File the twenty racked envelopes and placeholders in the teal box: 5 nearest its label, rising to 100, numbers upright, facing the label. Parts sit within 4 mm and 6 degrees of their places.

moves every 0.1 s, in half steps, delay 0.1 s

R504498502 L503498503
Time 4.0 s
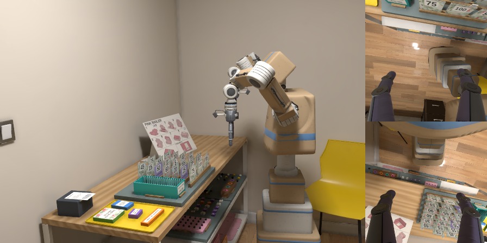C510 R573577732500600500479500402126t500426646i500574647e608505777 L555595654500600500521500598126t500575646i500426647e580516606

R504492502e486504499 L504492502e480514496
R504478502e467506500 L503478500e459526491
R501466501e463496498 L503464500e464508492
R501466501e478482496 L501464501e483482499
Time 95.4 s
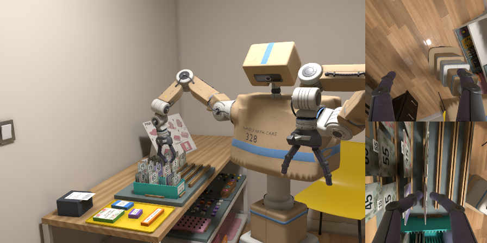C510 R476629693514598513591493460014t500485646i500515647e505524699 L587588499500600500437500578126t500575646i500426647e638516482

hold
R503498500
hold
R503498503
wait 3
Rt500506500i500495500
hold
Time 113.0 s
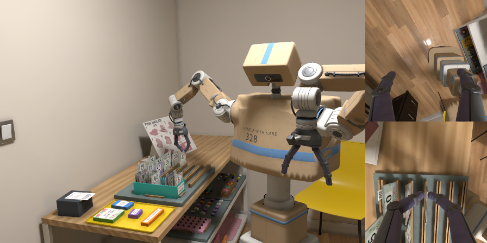C510 R498629746514598513592493460004t500489646i500510647e527526713 L587588499500600500437500578126t500575646i500426647e638516482

Rt500501500i500499500
R503498500t500511495i500486493
Rt500520489i500473483
Rt500525484i500465475
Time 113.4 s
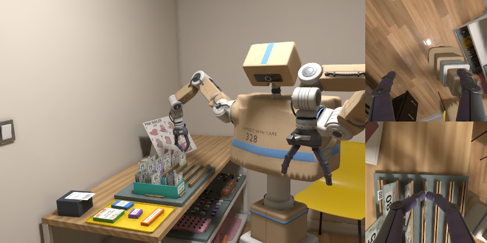C510 R498629746514598513592493460000t500493646i500506646e527526713 L587588499500600500437500578126t500575646i500426647e638516482

Rt500523486
R503494500
R503486500
R503472500
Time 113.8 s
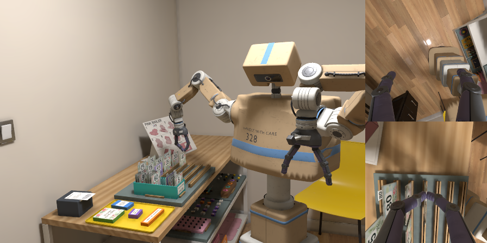C510 R498629746514598513592493460000t500494645i500505645e527526713 L587588499500600500437500578126t500575646i500426647e638516482

R503448497
R503420494
R498412474
R490424441496502501500
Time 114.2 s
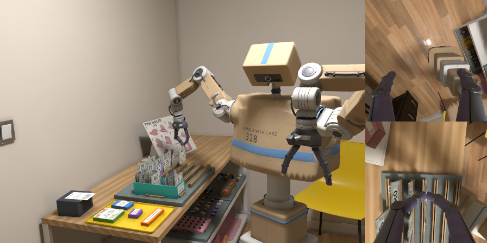C510 R497617745513598514592493460000t500494645i500505645e529520710 L587588499500600500437500578126t500575646i500426647e638516482

R483444413
R478462396493500501500
R477474388493500501500
R479478387493500501500e502494496
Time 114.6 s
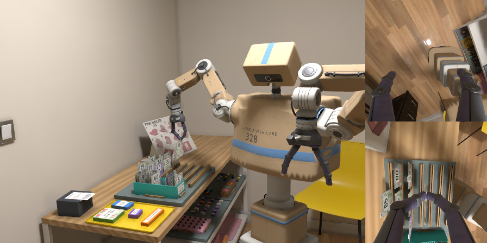C510 R493606727512599511592493460000t500494645i500505645e532512705 L587588499501600500437500578126t500575646i500426647e638516482

R480478386493500501500e497500500
R479478387494500503500
R478478386494500503500
R478478386493502501500
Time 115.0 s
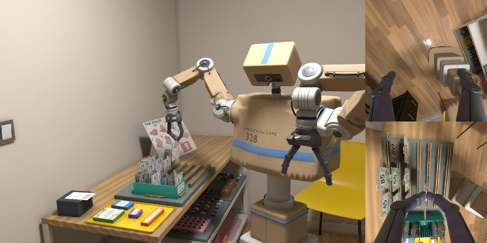C510 R488602704511599509592494461000t500494645i500505645e531510703 L587588499500600500437500578126t500575646i500426647e638516482

R478480383493502501500
R478484386493500501500
R480488394493500501500
R483494413
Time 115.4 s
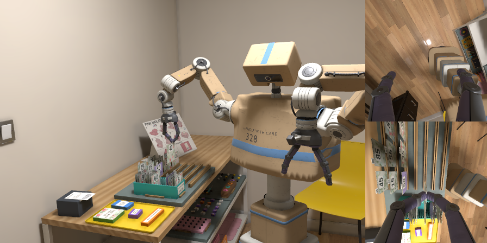C510 R483598681510599506592493461000t500494645i500505645e524509699 L587588499501600500437500578126t500575646i500426647e638516482

R490498439
R495500462
R500498479
R500498492
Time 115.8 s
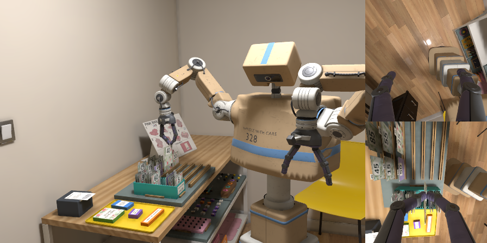C510 R480598669510599505592493461000t500494645i500505645e518509695 L587588499500600500437500578126t500575646i500426647e638516482

hold
R501498499
R501496499499500501500
hold
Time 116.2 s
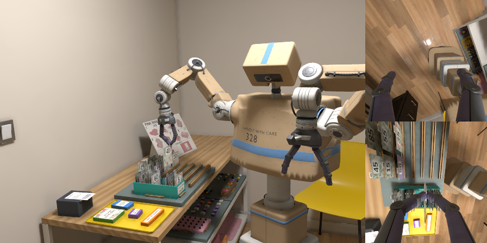C510 R480598669510599504592492461000t500494645i500505645e517509695 L587588499500600500437500578126t500575646i500426647e638516482

hold
hold
R498504486494500503500
R492514467490500507500
R487532455488500508500
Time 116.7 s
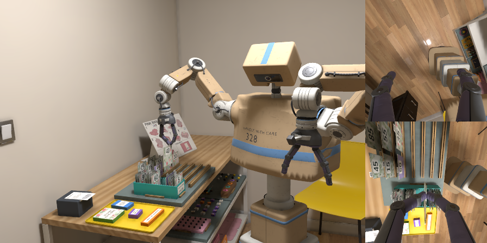C510 R479599668509600502592493461000t500494645i500505645e517510696 L587588499500600500437500578126t500575646i500426647e638516482

R484548452491500505500
R488556463
R493554477
R499540490
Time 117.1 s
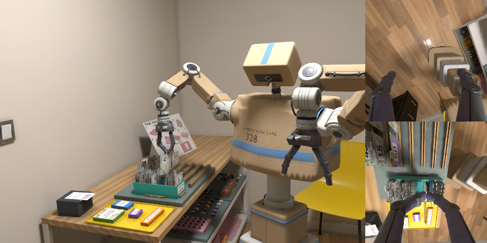C510 R476608658506600497592493461000t500494645i500505645e509516696 L587588499500600500437500578126t500575646i500426647e638516482

R503528497
R504514502503500500500
R504506502507500499500
R497502494514500495500
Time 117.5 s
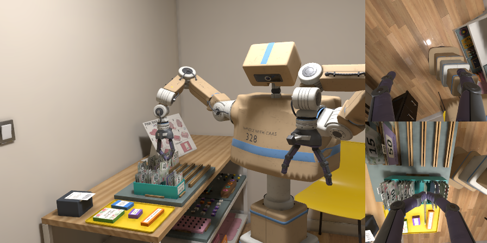C510 R476615657506600497592493461000t500494645i500505645e505520695 L587588499500600500437500578126t500575646i500426647e638516482

R494506484520500493500
R493518477519500491500
R496530477516500494500
R499538487
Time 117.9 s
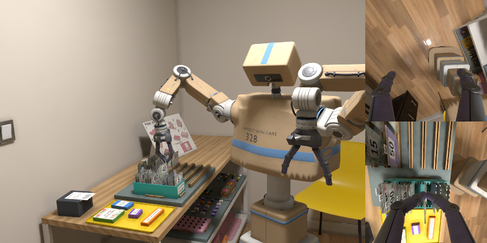C510 R474617655511599509592494460000t500494645i500505645e497517684 L587588499500600500437500578126t500575646i500426647e638516482

R502542496
R504536502
R501524501
R501510501
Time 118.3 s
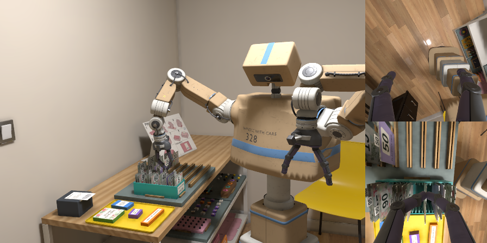C510 R474626653512598513591494460000t500494645i500505645e491521678 L587588499500600500437500578126t500575646i500426647e638516482

hold
hold
hold
R503496500t500517491i500473483
R503494500t500506497i500490495
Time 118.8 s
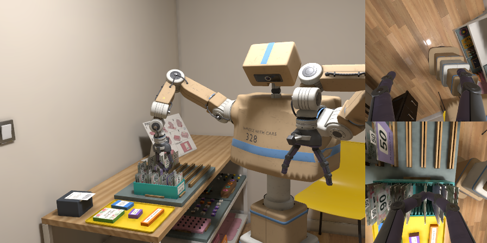C510 R474628653512598513592494460000t500494645i500505645e491522678 L587588499500600500437500578126t500575646i500426647e638516482

R503486500t500499500i500501500
R501476504t500497500i500503500
R496460517t500495500i500505500
R487450536501500499500t500493500i500507500
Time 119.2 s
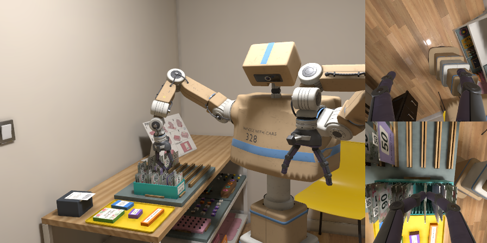C510 R474625654512599512592494460000t500492645i500507646e492521679 L587588499500600500437500578126t500575646i500426647e638516482

R475462565
R467484589
R464498600501500499500t500499501i500502501
R462502601
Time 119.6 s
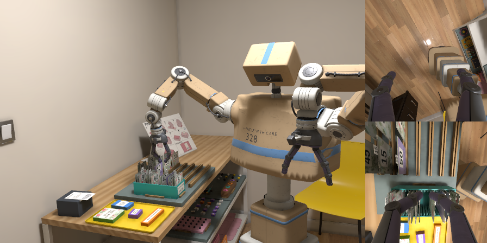C510 R469619665513598512591493460012t500485645i500514646e497519685 L587588499500600500437500578126t500575646i500426647e638516482

R462510599
R469522588503500500500
R481536560
R493542528
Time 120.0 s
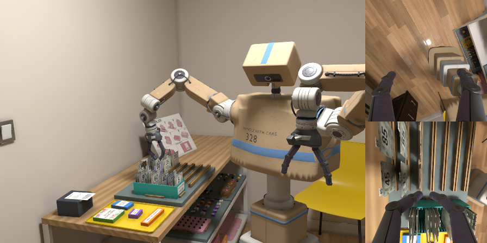C510 R461622685514598512591492460013t500485646i500515647e497523689 L587588499500600500437500578126t500575646i500426647e638516482

R500532508
R503518500
hold
hold
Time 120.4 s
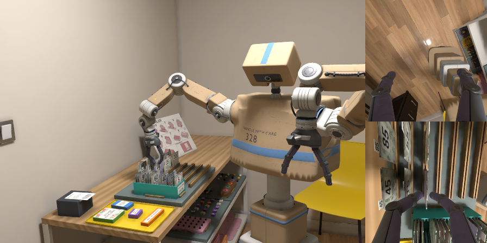C510 R460629689514598513591492460013t500485646i500515647e495527690 L587588499500600500437500578126t500575646i500426647e638516482

hold
R503498500
Rt500506500i500494500
hold
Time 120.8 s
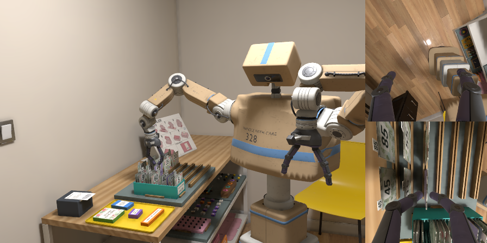C510 R460629689514598513591493460013t500485646i500515647e495527690 L587588499500600500437500578126t500575646i500426647e638516482

Rt500506500i500494500
Rt500506500i500494500
Rt500501499i500498499
R503494500t500508496i500487494
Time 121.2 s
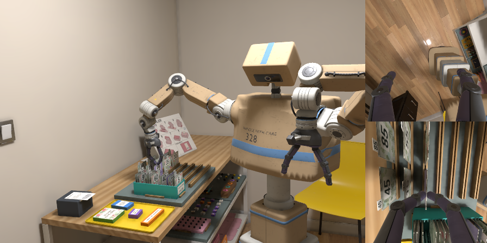C510 R460629689514598513591493460000t500493647i500508647e495528690 L587588499500600500437500578126t500575646i500426647e638516482

R503492500t500517491i500474485
R503480500t500525485i500465476
R503466500
R503442500i500466476e514462485
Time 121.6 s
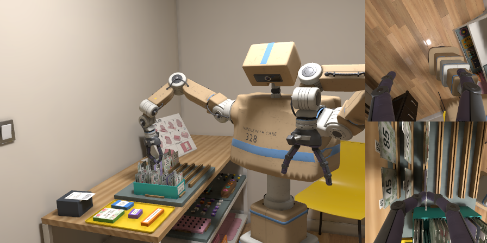C510 R460627689514598513591493460000t500495645i500506646e495527690 L587588499501600500437500578126t500575646i500426647e638516482

R503422497
R508406488496500501500
R514404477491500502500
R521414457491500502500
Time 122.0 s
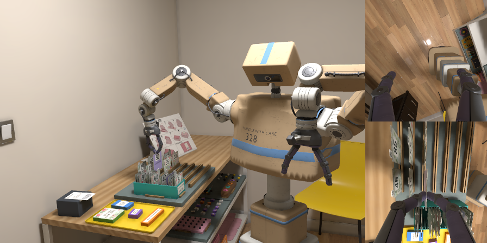C510 R461611687513599511591493460000t500495645i500506646e500518688 L587588499501600500437500578126t500575646i500426647e638516482

R529432439491500502500
R535450422491500502500
R540464416491500502500
R535480425
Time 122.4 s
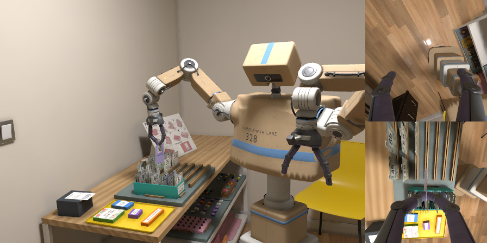C510 R466598674510599506592494461000t500495645i500506646e508510688 L587588499501600500437500578126t500575646i500426647e638516482

R527492440496500498500
R519498461
R512500478
R506498489
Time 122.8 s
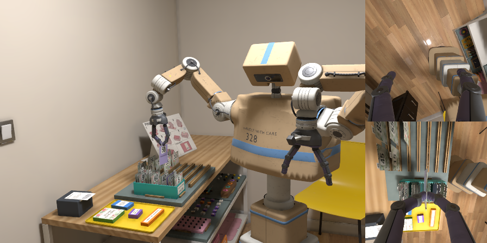C510 R471597663510599504592493461000t500495645i500506646e509508687 L587588499501600500437500578126t500575646i500426647e638516482

hold
hold
hold
hold
R498506483497500503500
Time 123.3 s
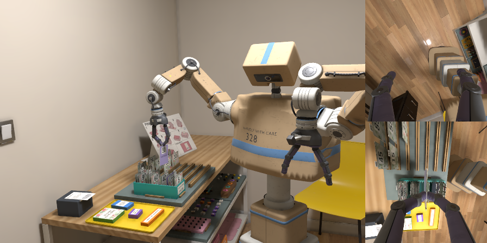C510 R471597662510599504592492461000t500495645i500506646e509508687 L587588499500600500437500578126t500575646i500426647e638516482

R490516466496500504500
R485532454493502504500
R483544454493502504500
R486552464
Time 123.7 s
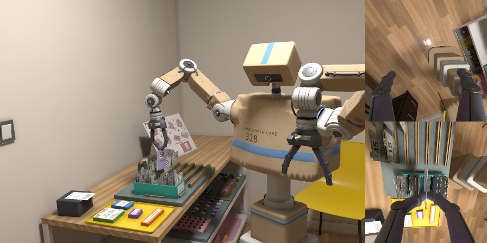C510 R468602654508600500592493461000t500495645i500506646e505510686 L587588499500600500437500578126t500575646i500426647e638516482

R491554475
R498542489
R503528497
R504516502501500499500
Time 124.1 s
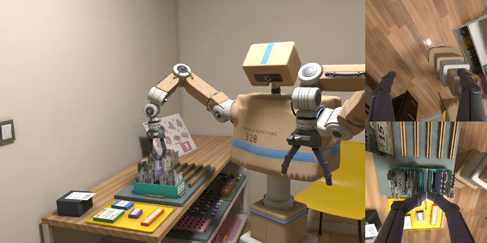C510 R466613650508600499592493461000t500495645i500506646e498516684 L587588499500600500437500578126t500575646i500426647e638516482

R504510502507500496500
R499508493514500495500
R495512483519500494500
R494524478519500494500
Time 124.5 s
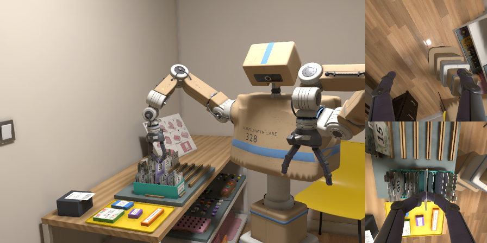C510 R466615649511599506591493460000t500495645i500506646e495516679 L587588499500600500437500578126t500575646i500426647e638516482

R494536478516500494500e459528434
R496542487e465536461
R500544497503500500500e474534483
R501536501
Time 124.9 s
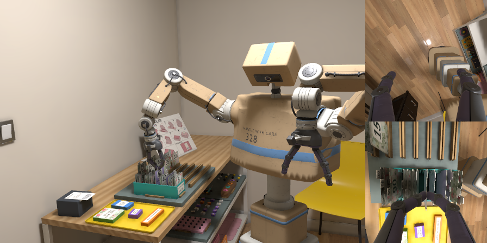C510 R464624646515598516591493459000t500495645i500506646e488520667 L587588498500600500437500578126t500575646i500426647e638516482

R503524503
R503510500
hold
hold
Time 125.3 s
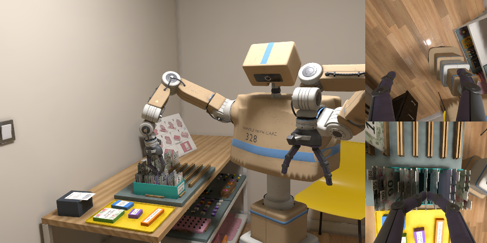C510 R465628646514598516591493459000t500495645i500506646e485524666 L587588499500600500437500578126t500575646i500426647e638516482

hold
R501496501t500517490i500473483
R501494501t500506497i500490495
R501486501t500499500i500501500
R503474503t500497500i500503500
R505456517t500495500i500504500
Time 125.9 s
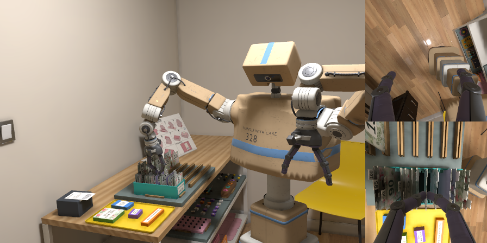C510 R464627646514598515591493459000t500494645i500507646e486523666 L587588499500600500437500578126t500575646i500426647e638516482

R508444539t500492500i500507500
R511458571
R512482597499500499500t500496501
R514496611
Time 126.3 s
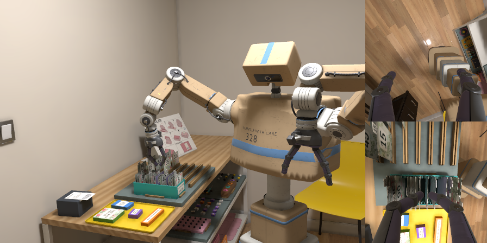C510 R465619654514598515591494459011t500486645i500513646e491519674 L587588499500600500437500578126t500575646i500426647e638516482

R514500614500500500500
R515500613
R517498611
R515498613501500501500
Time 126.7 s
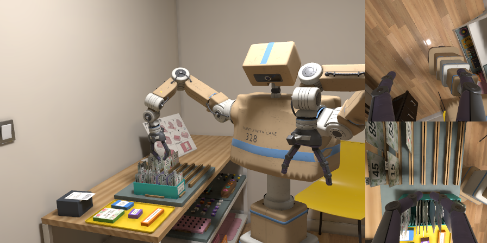C510 R468619676514598513591492460014t500485646i500515646e499521690 L587588499500600500437500578126t500575646i500426647e638516482

R514498614
R514498614
R515498615
R514506608501498501500
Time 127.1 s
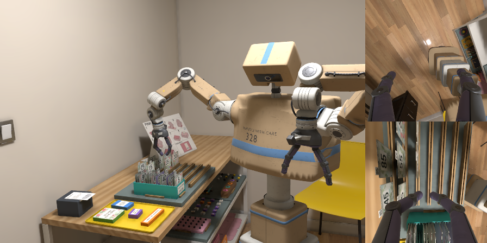C510 R471619700514598513591492460014t500485646i500515646e507521699 L587588499500600500437500578126t500575646i500426647e638516482

R513518598
R509532567
R506542530
R504534507
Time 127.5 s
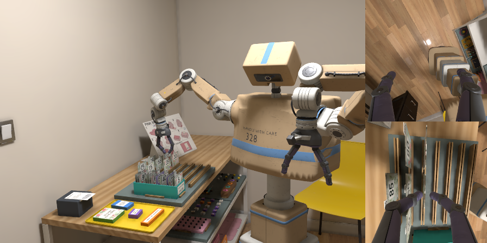C510 R473624719514598512591492460014t500485646i500515646e510524703 L587588499500600500437500578126t500575646i500426647e638516482

R503520500
hold
hold
hold
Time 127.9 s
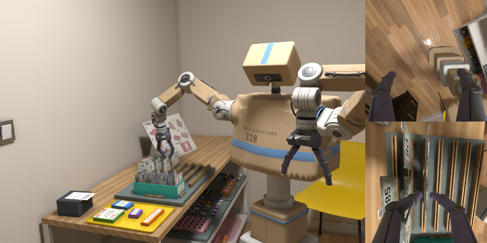C510 R473629720513598513591493460014t500485646i500515646e509527704 L587588499500600500437500578126t500575646i500426647e638516482

hold
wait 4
Rt500505500i500496500
hold
Rt500505500i500496500
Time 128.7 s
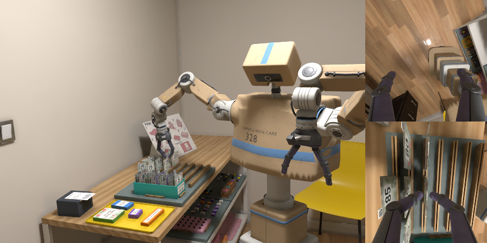C510 R473629720513598513591493460010t500487646i500514646e509527704 L587588499500600500437500578126t500575646i500426647e638516482

Rt500505500i500496500
Rt500505500i500496500
Rt500505500i500496500
R503496500t500503500i500495500
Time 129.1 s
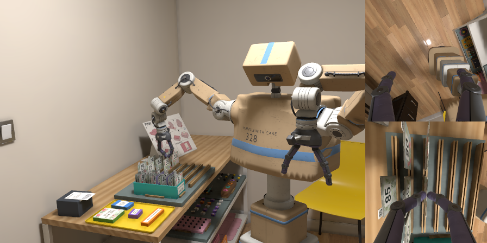C510 R473629720513598513591493460000t500493646i500509647e509527704 L587588499500600500437500578126t500575646i500426647e638516482

R503494500t500505498i500493497
R503486500500502500500t500514492i500479489
R501474499t500523485i500468478
R501452499t500525484i500465476
